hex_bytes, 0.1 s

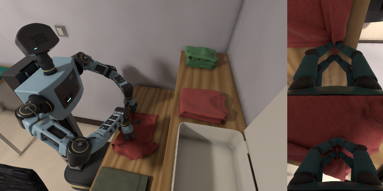R -124 890 586, 13 99 -4, 23 -7 -97, 0, tips 18 1 130, 19 10 131, -19 13 130, -19 -2 130. L -131 895 828, 5 100 8, -97 3 25, 0, tips 18 6 132, 19 -10 133, -19 -7 132, -19 3 133. Base. Camera 921, -3 67 74, 100 5 0

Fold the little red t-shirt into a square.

8268217F9800800800FEE8008008008008008008008008008008008008017F8804800800800FFF800800800800800800800800800800800800800800800
